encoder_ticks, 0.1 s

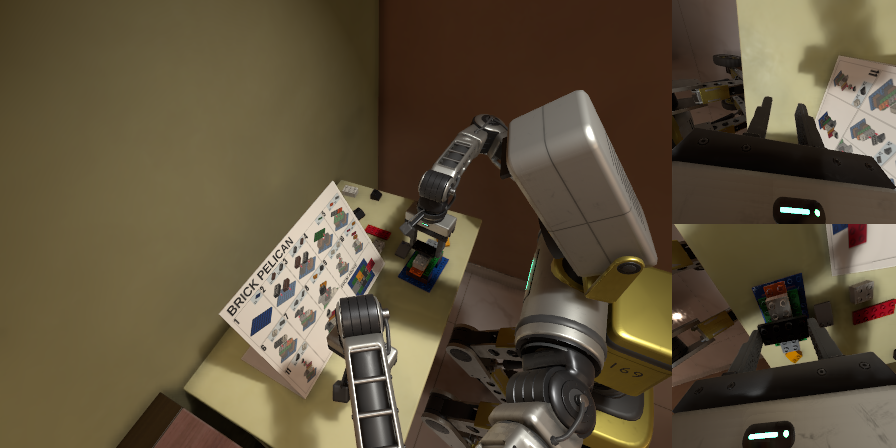R joints 96 37 -84 122 -81 96 4, 338 -100 111, 0 1 -100, 99 -14 0, 63. L joints 117 71 -94 124 -70 103 -41, 330 280 171, 0 0 -100, 99 -10 0, 33. Torso joints 245. Base. Camera 206 495 851, 38 -56 -73, -87 -49 -8
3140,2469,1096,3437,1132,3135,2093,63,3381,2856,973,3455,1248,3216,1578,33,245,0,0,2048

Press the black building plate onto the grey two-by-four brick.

3129,2491,1091,3455,1116,3131,2065,53,3382,2856,973,3456,1247,3216,1578,33,245,0,0,2048
